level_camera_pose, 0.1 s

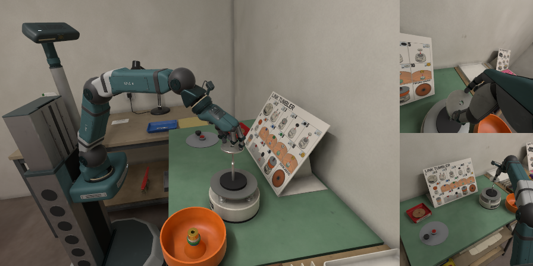R 73 326 579, 23 95 21, 66 0 -75, 33, tips 15 13 125, 15 78 125, 6 44 63. Camera 575, -4 44 90, 100 8 0
R518582395523595521566500425033t500500500i500500500m500500500

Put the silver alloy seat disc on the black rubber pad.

R518582394523595520566500425018t501515498i501484498
